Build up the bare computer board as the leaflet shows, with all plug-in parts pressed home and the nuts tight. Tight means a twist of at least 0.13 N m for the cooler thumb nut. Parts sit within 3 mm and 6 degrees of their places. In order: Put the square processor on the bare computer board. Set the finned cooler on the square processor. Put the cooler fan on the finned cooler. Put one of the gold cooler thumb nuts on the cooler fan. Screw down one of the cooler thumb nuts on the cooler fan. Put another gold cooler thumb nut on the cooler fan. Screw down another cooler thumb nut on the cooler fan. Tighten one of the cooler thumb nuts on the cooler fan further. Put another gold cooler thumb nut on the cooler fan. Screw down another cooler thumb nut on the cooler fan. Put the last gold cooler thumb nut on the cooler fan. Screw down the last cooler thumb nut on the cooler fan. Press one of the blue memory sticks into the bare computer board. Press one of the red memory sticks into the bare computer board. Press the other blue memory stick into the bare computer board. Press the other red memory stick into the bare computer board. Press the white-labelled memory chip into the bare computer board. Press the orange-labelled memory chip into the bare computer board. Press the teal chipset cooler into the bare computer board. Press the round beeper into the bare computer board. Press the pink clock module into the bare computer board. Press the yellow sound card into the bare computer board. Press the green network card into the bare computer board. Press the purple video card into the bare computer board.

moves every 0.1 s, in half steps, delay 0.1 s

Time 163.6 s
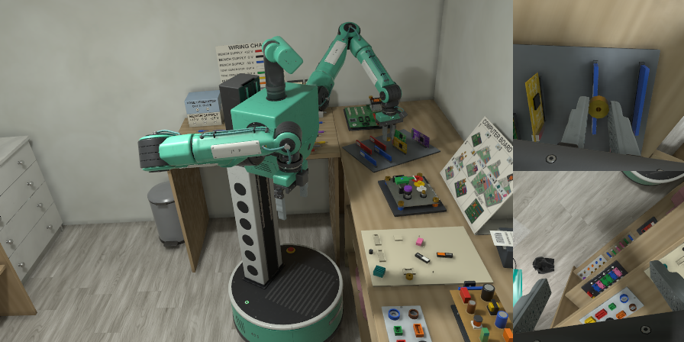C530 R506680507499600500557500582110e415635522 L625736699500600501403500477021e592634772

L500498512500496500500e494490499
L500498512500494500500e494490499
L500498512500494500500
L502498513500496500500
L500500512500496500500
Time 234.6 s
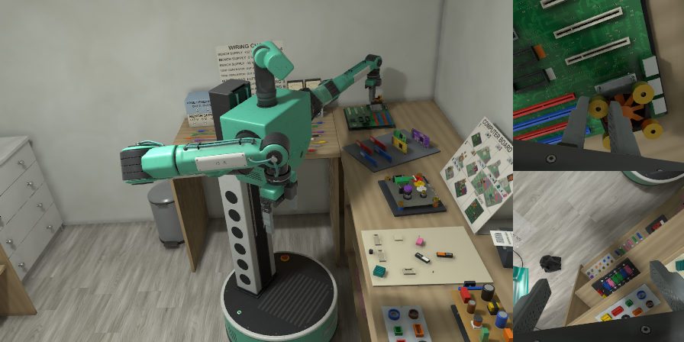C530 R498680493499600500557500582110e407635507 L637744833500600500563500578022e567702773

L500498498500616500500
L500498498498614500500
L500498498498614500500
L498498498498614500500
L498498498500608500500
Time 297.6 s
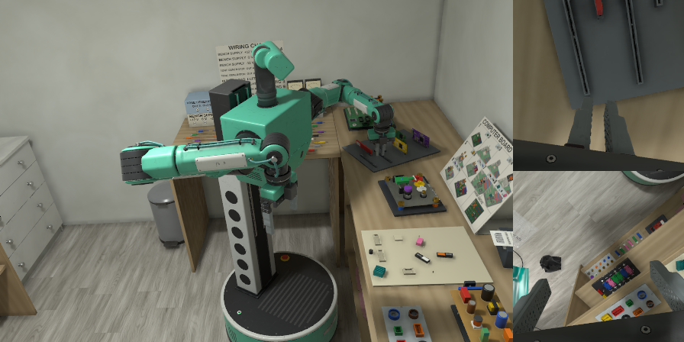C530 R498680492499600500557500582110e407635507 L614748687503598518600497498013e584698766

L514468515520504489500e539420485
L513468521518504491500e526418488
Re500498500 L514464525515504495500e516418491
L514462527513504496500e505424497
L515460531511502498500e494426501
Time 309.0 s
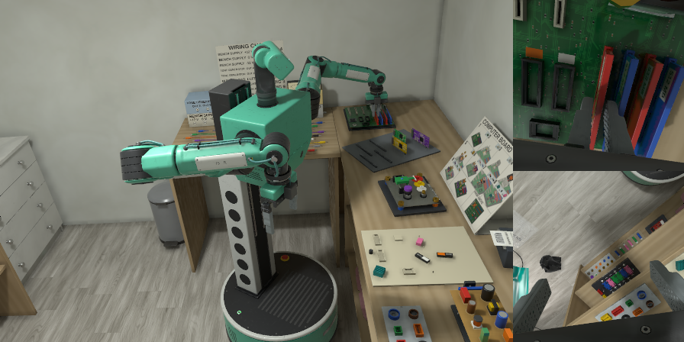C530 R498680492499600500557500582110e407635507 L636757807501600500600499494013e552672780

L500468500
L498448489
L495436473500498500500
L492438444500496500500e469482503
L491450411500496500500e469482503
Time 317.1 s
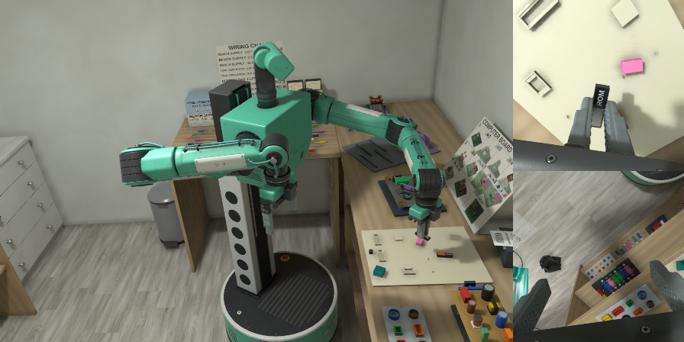C530 R497680492499600500557500582110e406635507 L613738543501600499577500564013e622690639

L505472633502476502500
L506488637502474502500
L506500639502472502500
L504504641502470502500
L504504641502470500500e510506630
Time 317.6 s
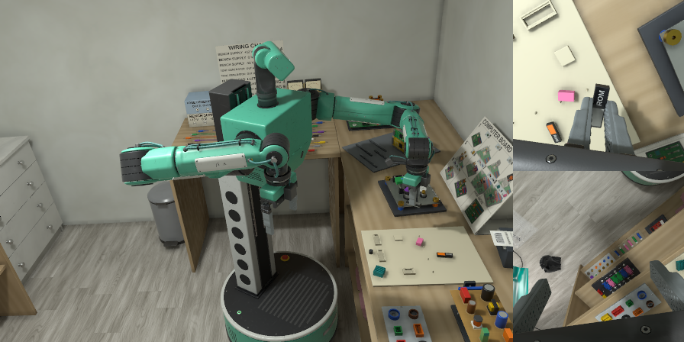C530 R498680492499600500557500582110e406635507 L615733578501600499559500581013e631692673

L506504639502468500500e501496630
L506504639502466502500
L506504639502464502500
L506504639502462500500
L504504639502462500500
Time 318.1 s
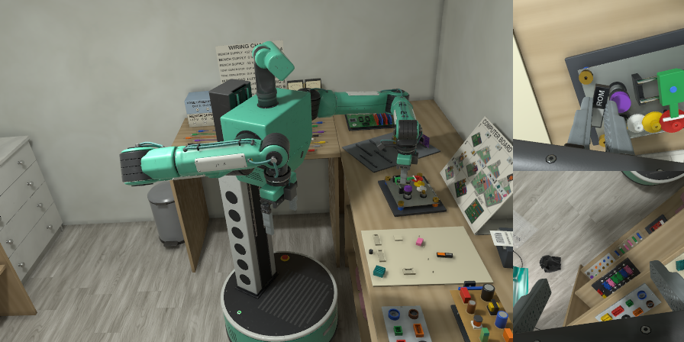C530 R498680492499600500557500582110e406635507 L617734615501600500531500595013e628691710

L504504639500460502500
L506504639500458502500
L504504637502458500500
L505502635502456500500
L505502635502456500500
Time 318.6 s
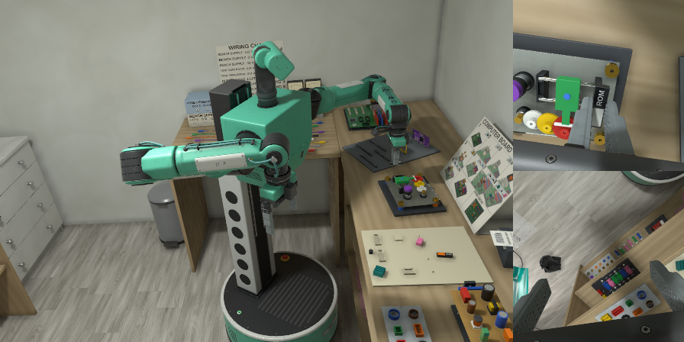C530 R498680492499600500557500582110e406635507 L618736652501600500494500600013e608685748

L504502637500456500500
L505502635500456500500
L507502635502456500500e380448582
L507502635502456500500e379452566
L505502635500456500500e382456550
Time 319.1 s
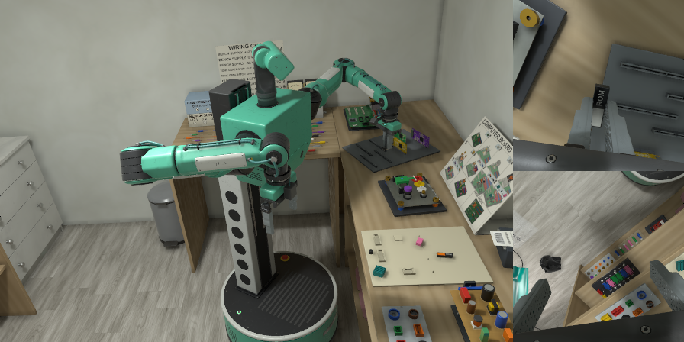C530 R498680492499600500557500582110e407635507 L620736688500600500454500589013e575670772

L505502635500458500500e385458541
L505502635500460498500e396462526
L505502635502462498500e407470518
L505502635502462500500e416478514
L505502635500462500500e432482506
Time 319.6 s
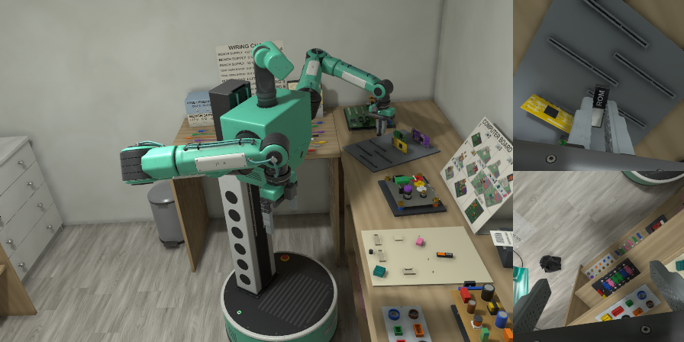C530 R498680492499600500557500582110e407635507 L622737725500600500424500565013e548661780

L507502635502464500500e442482504
L505502635502468500500e455490502
L505502635502470500500e465498502
L505502635500470498500
L505502635502470498500
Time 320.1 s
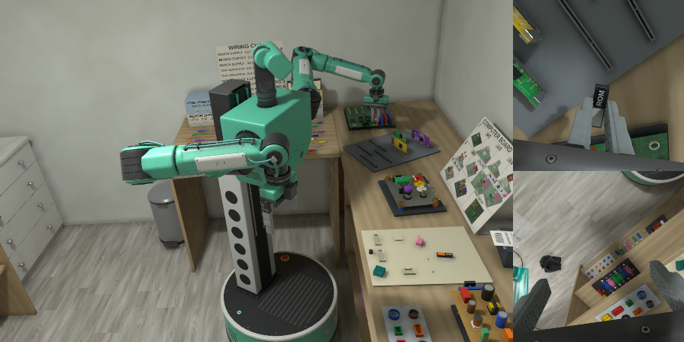C530 R498680492499600500557500582110e407635507 L623738758499600500408499540013e537659781

L505506635502472500500
L505510635502474500500e510512502
L506520627502478498500e518520503
L506534617502480498500e528524503
L504546592502484500500e534526502
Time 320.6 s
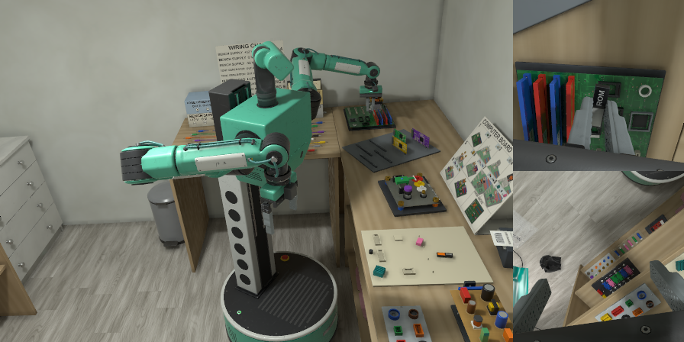C530 R498680492499600500557500582110e407635507 L625742797500600500401500514013e539662781

L503554563502488500500e528528501
L502550533
L500540512
L499524504
L498508500500498500500
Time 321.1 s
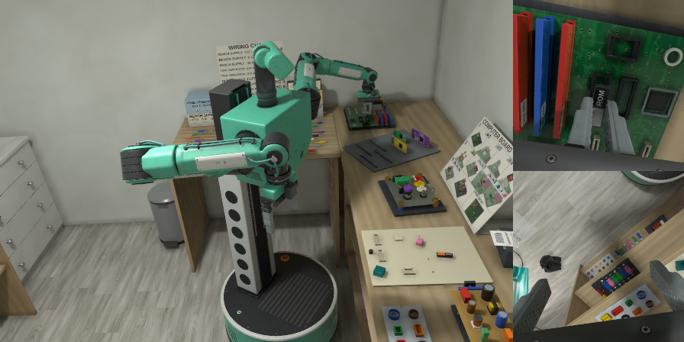C530 R498680493499600500557500582110e407635507 L626755810499600500400499507013e544667781

hold
hold
hold
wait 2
L499498496
hold
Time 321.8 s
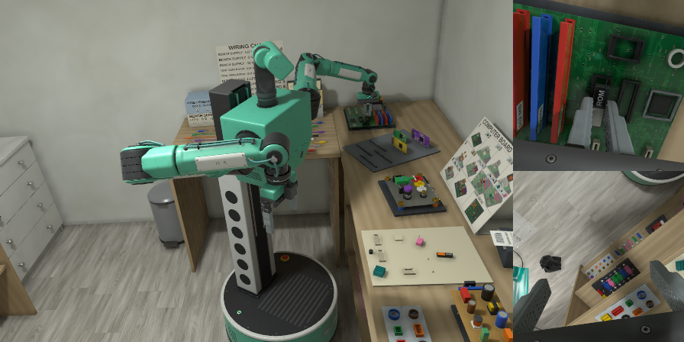C530 R498680493499600500557500582110e407635507 L626756810499600500400499506013e544668781

hold
hold
L498502498500500498500
L498508498
L498510498
L498508500
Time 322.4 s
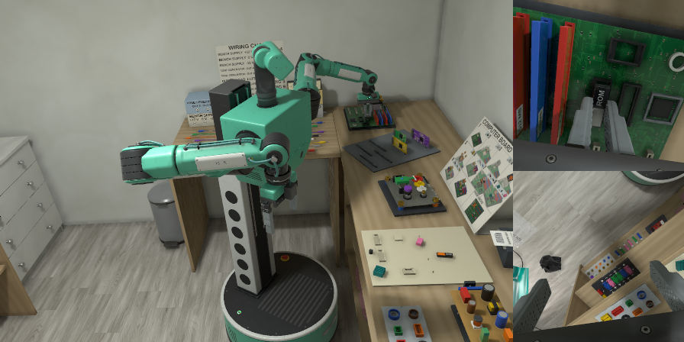C530 R498680493499600500557500582110e407635507 L626757809500600500400500506013e544668781

L498510500
L498510500
L500506498
hold
hold
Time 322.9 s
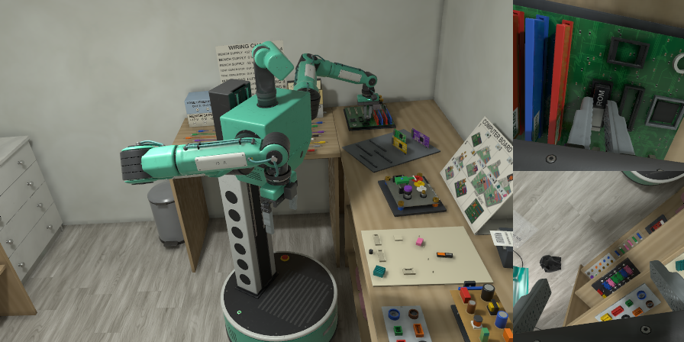C530 R498680492499600500557500582110e407635507 L626759809500600500400500506013e545669781

hold
L498510498
L498516498
L498524498
L498530498
hold
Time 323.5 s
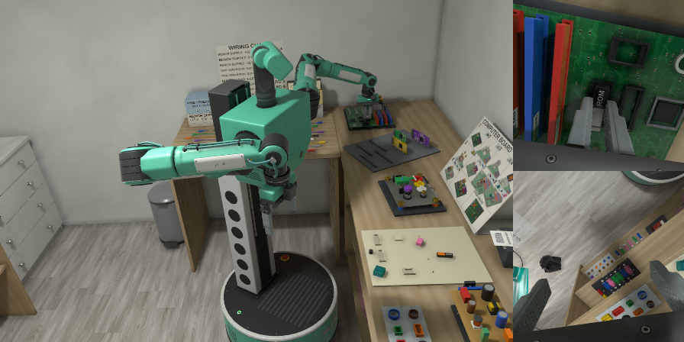C530 R497680492499600500557500582110e407635507 L626760809501600501400501505013e545669781

hold
hold
L499518496
L499508496
L499502496
L499496496
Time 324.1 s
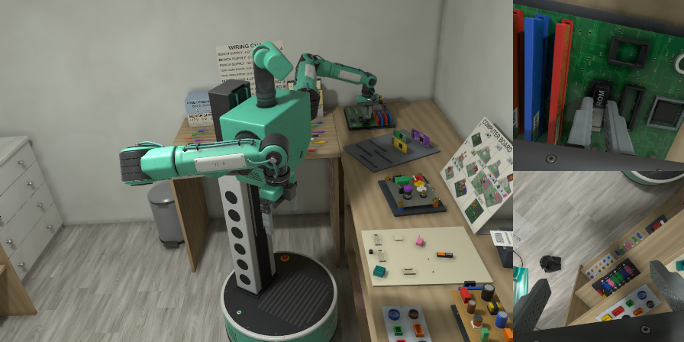C530 R498680492499600500557500582110e407635507 L626760809501600501400501505013e545668781

hold
hold
hold
L499494496498500502518
hold
hold
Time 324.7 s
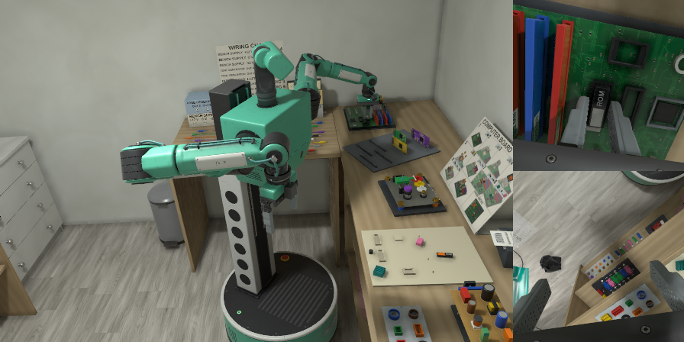C530 R498680493499600500557501582110e407635507 L626759809500600500400500505031e545668781

hold
L498488500
L498470500
L498450486500502498500
L499436459500506500500
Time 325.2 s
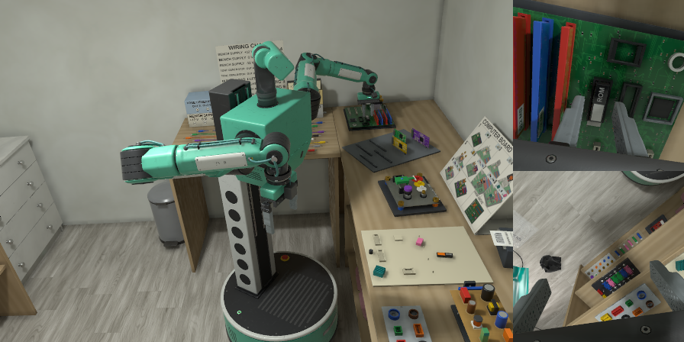C530 R498680493499600500557501582110e407635507 L626753808500600500400500506031e543666781

L498434429500510500500
L501446401500512500500e472480499
L500462382500514500500
L502478372498516500500
L500488370498518500500
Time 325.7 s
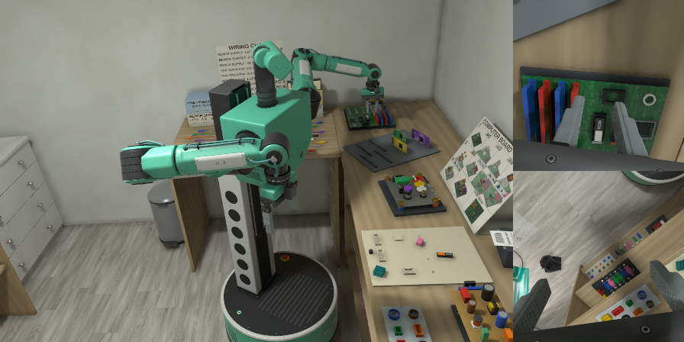C530 R498680492499600500557501582110e407635507 L626741781500600501402500518031e537660781

L501494368498520502500
L501498368500520502500e527502499
L503498369498520500500e533512500
L502498370498522500500
L501498370498524500500
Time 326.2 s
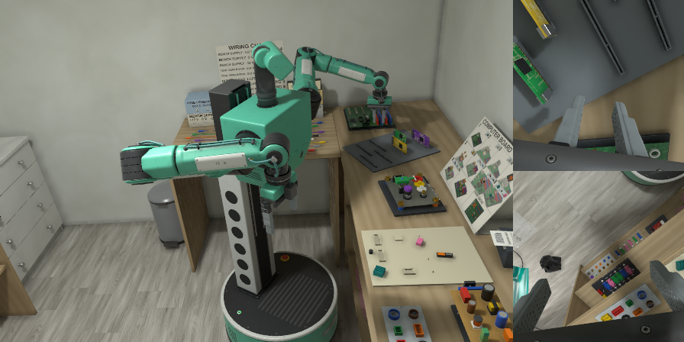C530 R498680492499600500557500582110e407635507 L627740749500600500406500534031e542660780

L501498370498524500500
L501496370498524500500e571524488
L500496372500526502500e582532484
L502496372500528500500e589534479
L502498372498528500500e597536468
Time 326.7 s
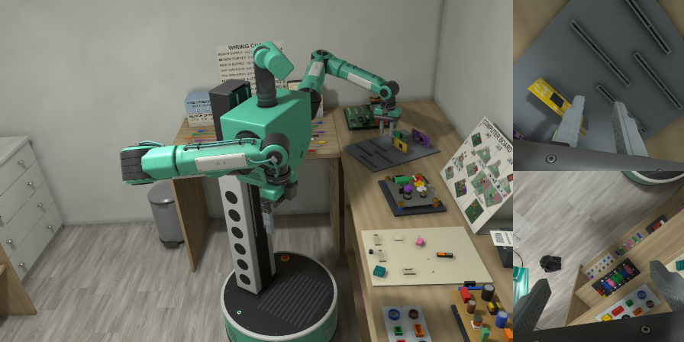C530 R498680492499600500557500582110e407635507 L628739711500600501418500558031e565666776

L501498370498528500500
L501498370500530500500
L501496370500530500500
L501496370498530502500
L500496372498530500500
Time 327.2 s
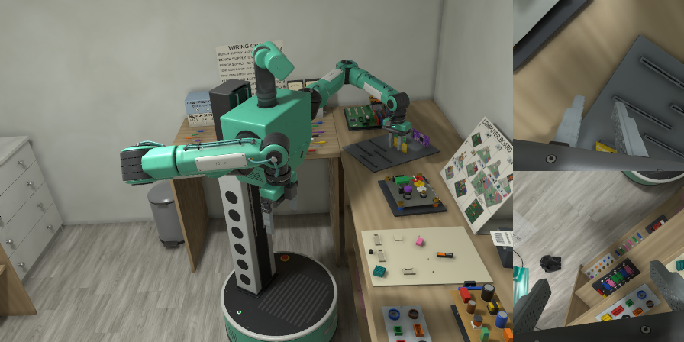C530 R498680492499600500557500582110e407635507 L629739675500600500437500578031e594679761

L500496372500530500500e602542402
L500496372500530500500
L502496370498530500500
L502498372498530500500
L502496372498528498500
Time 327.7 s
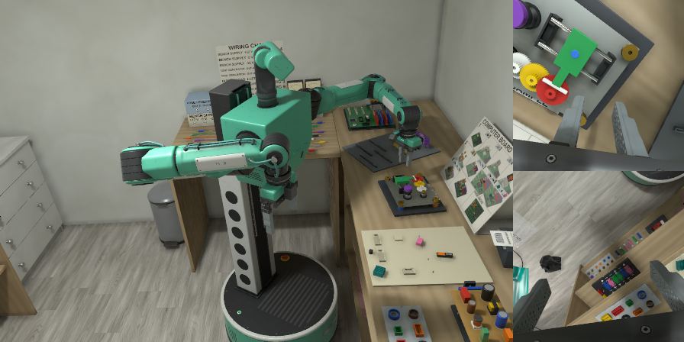C530 R498680492499600500557500582110e407635507 L629738643500600500459500591031e615687738

L500496372500528498500
L500496372500528500500e547512370
L502496370498526500500
L502496372498524500500
L500498374498524500500
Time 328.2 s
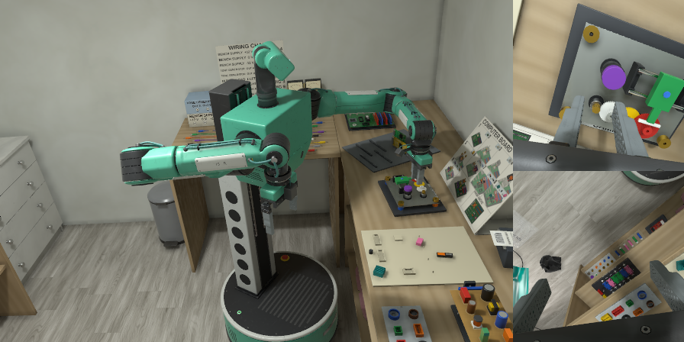C530 R498680492499600500557500582110e406635507 L630738608500600501484499599031e629692704

L502496372498522498500
L504496373498520498500e500494372
L502498372498520500500e492488373
L504498373498520500500
L504500375498518500500
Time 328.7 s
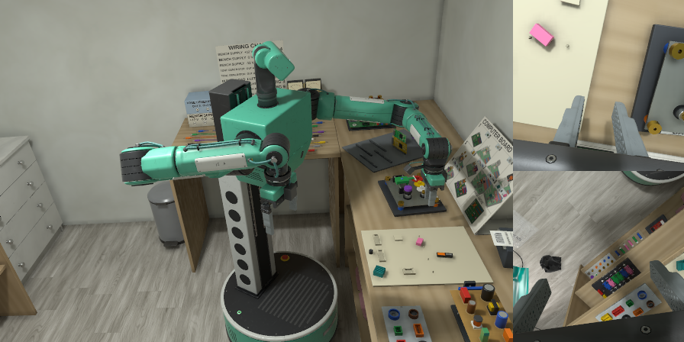C530 R497680492499600500557500582110e406635507 L631737569500600501506499600031e629692661

L504504375498518498500
L505516381498516498500
L505532391498514498500
L505544414498512500500
L504552444498508500500
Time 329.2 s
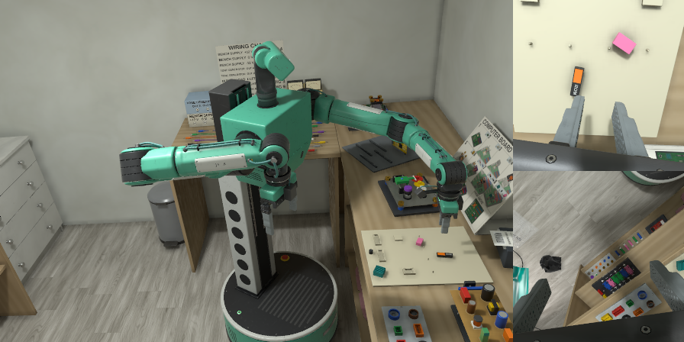C530 R497680492499600500557500582110e406635507 L631743538500600501520499598031e617692630

L505550472
L504540490
L502524500498500498500e493506493
hold
hold
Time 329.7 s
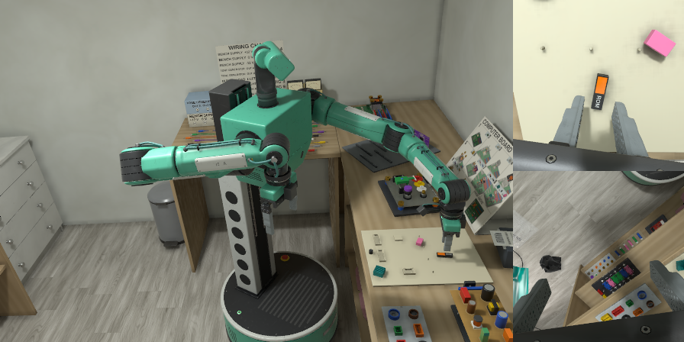C530 R498680492499600500557500582110e406635507 L631752533500600500522499598031e613695625

hold
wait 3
L501498506
hold
L499498506
hold
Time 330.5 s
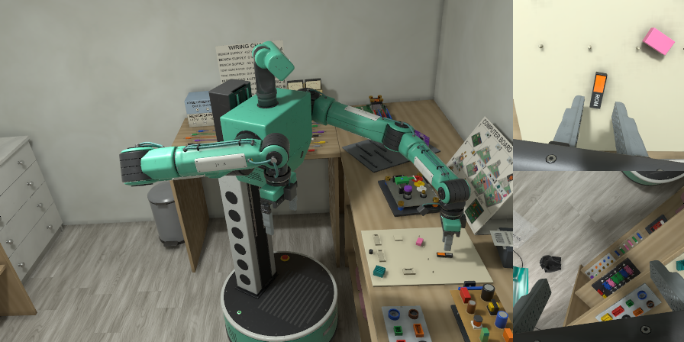C530 R497680492499600500557500582110e406635507 L632752534500600500522500598031e613695626

hold
L498528502
L496554501
L498550502
L500528502
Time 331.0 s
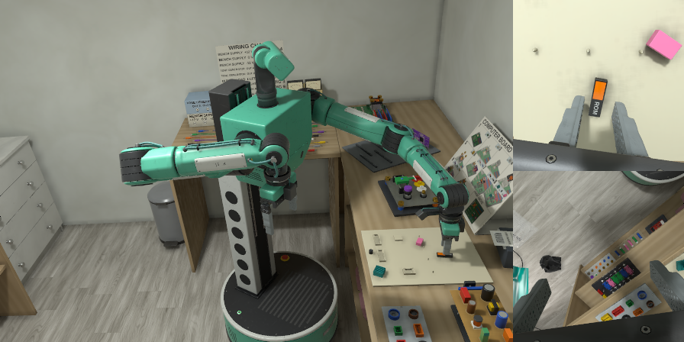C530 R497680492499600500557500582110e406635507 L631760534500600501522499598031e612699625

L500510502
hold
hold
L499498504498500500468
hold
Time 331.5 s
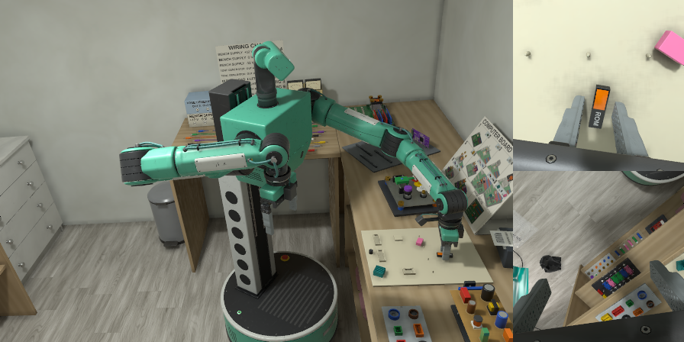C530 R497680492499600500557500582110e406635507 L631762534501600500522500598025e611700625

hold
hold
L500486502
L500466502
L499440508500502500500
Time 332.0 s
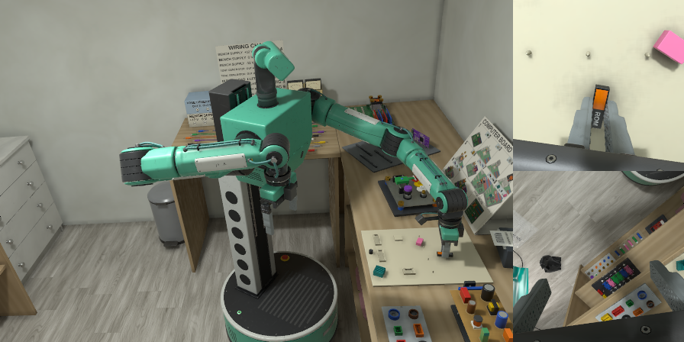C530 R498680492499600500557500582110e406635507 L631760534501600500522500598013e612699626

L499416518e520460512
L497404540500504500500e534454536
L496406568500506500500e546460563
L495424597500510502500
L493448619502512502500
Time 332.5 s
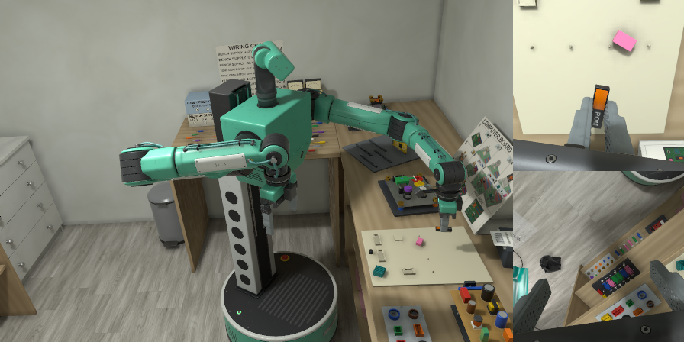C530 R497680492499600500557500582110e406635507 L631737547501600499527500596013e623689641

L493470631502514502500
L492488637502514502500e535504624
L492500639502516502500e526504628
L490502638502516502500
L492504639502518502500
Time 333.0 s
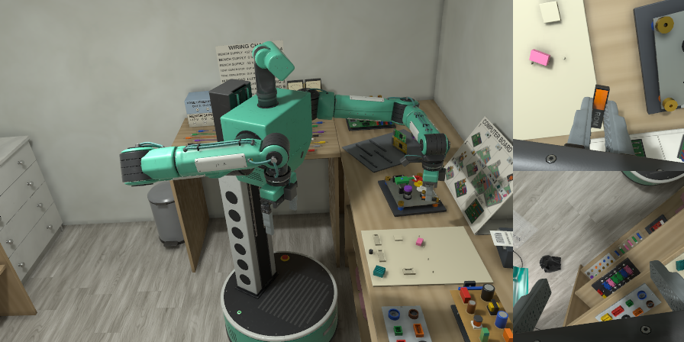C530 R498680492499600500557500582110e406635507 L629733579501600499539500592013e631690668

L492504639502518502500
L492504639502520502500
L492504639500520500500
L492504639500522500500e468488636
L492504639502522502500e458482635
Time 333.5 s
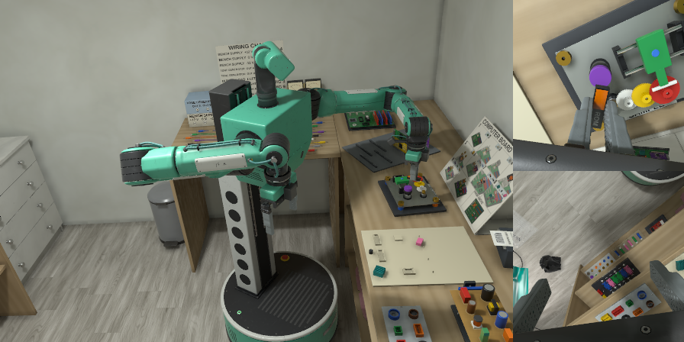C530 R498680492499600500557500582110e406635507 L627734616501600499554500584013e629690705

L492504639502522502500
L492504637500524500500
L492502637500524500500
L492502637502524502500
L493502635502526500500
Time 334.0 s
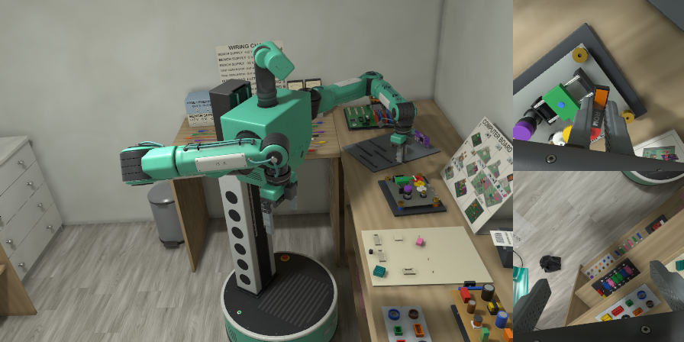C530 R498680492499600500557500582110e406635507 L625736656500600499573500568013e608683748

L491504634500526500500
L491502634500526500500
L493502635500526500500
L493502635500526500500e379460566
L493502635502524500500e381464554
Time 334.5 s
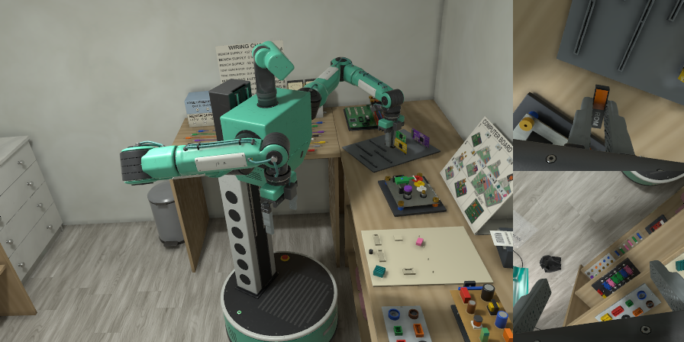C530 R498680492499600500557500582110e406635507 L623737689500600499586500550013e583673769

L493502633502524500500e387466541
L491502634500524500500e389470531
L491502634500524498500
L493502635500522498500
L493502635502522500500
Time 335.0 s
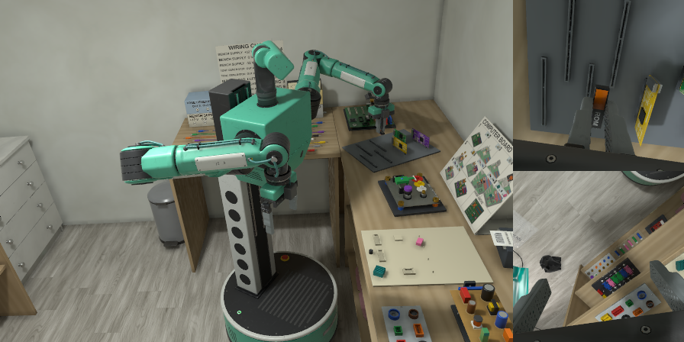C530 R497680492499600500557500582110e407635507 L621738729500600499596500528013e546663780

L493502635502520500500e430488504
L493502635502520500500e438498503
L491502634500518500500e449500501
L493502635500518498500e464500500
L493502635502518498500e469506501
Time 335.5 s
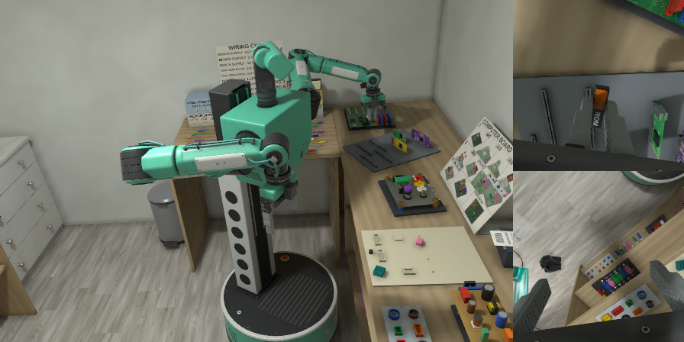C530 R498680492499600500557500582110e407635507 L620739762500600499599501513013e533661781

L493504635502516500500
L493510633502514500500
L492522627502514500500
L494534617502514498500
L496546593502510498500
